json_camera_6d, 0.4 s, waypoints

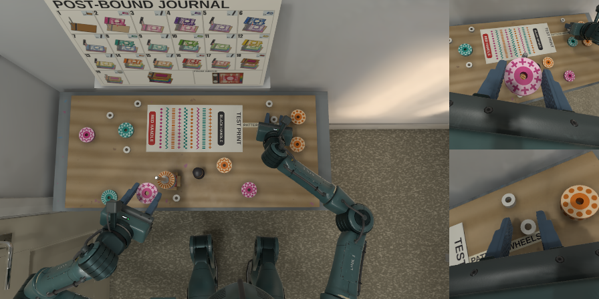R 173 -109 1163, 12 -61 78, 99 17 -2, 37. L -197 110 844, 29 -56 77, 92 40 -5, 51. Base. Camera 1185, 1 -13 -99
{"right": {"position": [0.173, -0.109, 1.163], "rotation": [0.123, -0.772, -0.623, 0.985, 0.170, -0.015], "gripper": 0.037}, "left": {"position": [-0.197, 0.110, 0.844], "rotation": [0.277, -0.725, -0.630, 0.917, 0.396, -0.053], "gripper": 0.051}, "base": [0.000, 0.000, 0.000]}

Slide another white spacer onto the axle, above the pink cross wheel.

{"right": {"position": [0.175, -0.108, 1.180], "rotation": [0.123, -0.773, -0.623, 0.985, 0.170, -0.016], "gripper": 0.000}, "left": {"position": [-0.181, 0.075, 0.850], "rotation": [0.277, -0.726, -0.630, 0.917, 0.396, -0.054], "gripper": 0.042}, "base": [0.000, 0.000, 0.000]}
